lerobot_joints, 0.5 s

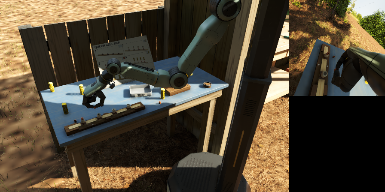R joints -27 24 87 1 -73 -2, 655 317 917, 1 0 -100, 88 48 1, 0, tips 22 41 128, 25 67 130, 8 53 78, -14 51 69. Torso joints 702. Base. Camera -4 1171 1641, 33 -78 -53, -93 -38 -2
{"j1.pos": -27.0, "j2.pos": 23.8, "j3.pos": 86.9, "j4.pos": 0.6, "j5.pos": -73.2, "j6.pos": -1.6, "grip.pos": 0, "thumb_x.pos": 22.4, "thumb_y.pos": 41.0, "thumb_z.pos": 128.2, "index_x.pos": 25.0, "index_y.pos": 67.3, "index_z.pos": 130.3, "middle_x.pos": 8.0, "middle_y.pos": 53.2, "middle_z.pos": 78.1, "ring_x.pos": -13.5, "ring_y.pos": 50.6, "ring_z.pos": 69.0, "t1.pos": 702.0, "forward.pos": 0.0, "left.pos": 0.0, "turn_left.pos": 0.0}

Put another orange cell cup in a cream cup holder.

{"j1.pos": -28.9, "j2.pos": 21.9, "j3.pos": 90.6, "j4.pos": 1.5, "j5.pos": -75.5, "j6.pos": -2.7, "grip.pos": 0, "thumb_x.pos": 22.9, "thumb_y.pos": 44.1, "thumb_z.pos": 126.5, "index_x.pos": 25.5, "index_y.pos": 63.9, "index_z.pos": 128.7, "middle_x.pos": 8.0, "middle_y.pos": 53.2, "middle_z.pos": 78.0, "ring_x.pos": -13.5, "ring_y.pos": 50.6, "ring_z.pos": 69.0, "t1.pos": 702.0, "forward.pos": 0.3, "left.pos": 0.0, "turn_left.pos": 0.0}
